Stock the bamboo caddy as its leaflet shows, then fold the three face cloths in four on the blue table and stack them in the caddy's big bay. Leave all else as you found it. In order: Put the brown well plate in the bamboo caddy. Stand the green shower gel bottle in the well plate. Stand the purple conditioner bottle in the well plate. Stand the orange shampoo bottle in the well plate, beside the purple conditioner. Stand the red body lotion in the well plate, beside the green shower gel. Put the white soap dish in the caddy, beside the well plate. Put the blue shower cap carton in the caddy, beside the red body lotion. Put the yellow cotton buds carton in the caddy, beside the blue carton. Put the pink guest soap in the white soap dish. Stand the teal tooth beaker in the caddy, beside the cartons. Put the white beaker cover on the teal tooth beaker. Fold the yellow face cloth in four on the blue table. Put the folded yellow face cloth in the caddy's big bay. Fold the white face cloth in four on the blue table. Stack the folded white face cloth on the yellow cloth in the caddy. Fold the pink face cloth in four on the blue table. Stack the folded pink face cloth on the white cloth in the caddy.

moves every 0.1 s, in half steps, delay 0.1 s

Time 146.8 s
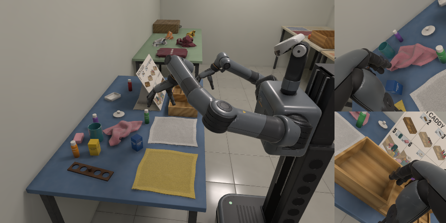C531 R559661590500600500401500511096t517487622i529606624m506607625r482607621e664652576 L491636494500600500599500490096t517513622i529394623m506393625r482393621e541600406

hold
E510501
E534503
E567507
E600510
E622512
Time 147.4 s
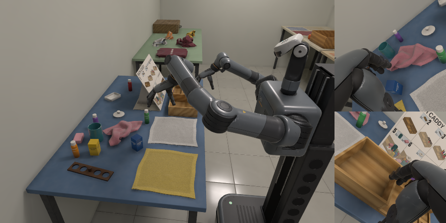C531 R559661590500600500401500511096t517487622i529606624m506607625r482607621e664652576 L491636494500600500599500490096t517513622i529394623m506393625r482393621e541600406

E629513
E618512
E592510
E557506
hold
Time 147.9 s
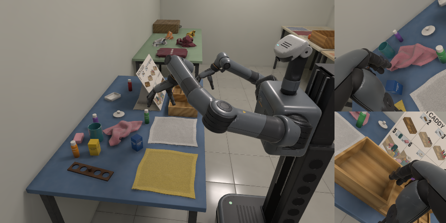C531 R559661590500600500401500511096t517487622i529606624m506607625r482607621e664652576 L491636494500600500599500490096t517513622i529394623m506393625r482393621e541600406

hold
hold
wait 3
E498501
E481513
E452534
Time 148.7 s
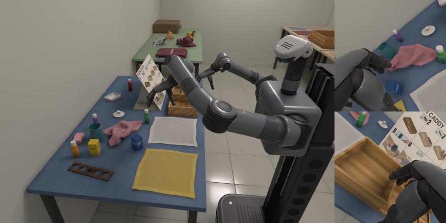C531 R559661590500600500401500511096t517487622i529606624m506607625r482607621e664652576 L491636494500600500599500490096t517513622i529394623m506393625r482393621e541600406

E419558
E394576
E384583
E392577
E418558
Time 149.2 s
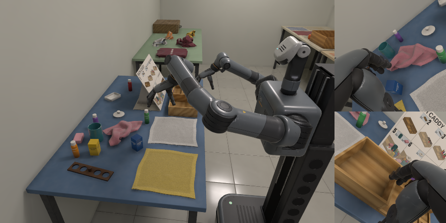C531 R559661590500600500401500511096t517487622i529606624m506607625r482607621e664652576 L491636494500600500599500490096t517513622i529394623m506393625r482393621e541600406

hold
hold
hold
hold
hold
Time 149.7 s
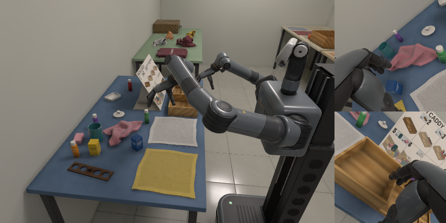C531 R559661590500600500401500511096t517487622i529606624m506607625r482607621e664652576 L491636494500600500599500490096t517513622i529394623m506393625r482393621e541600406

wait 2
R500498500 L500498500
R500488500e500488500 L500488500e500488500
R500474500e500474500 L500474500e500474500
R502460499e500462500 L502460499e500462500
R502450499e497458502 L502450499e500456500
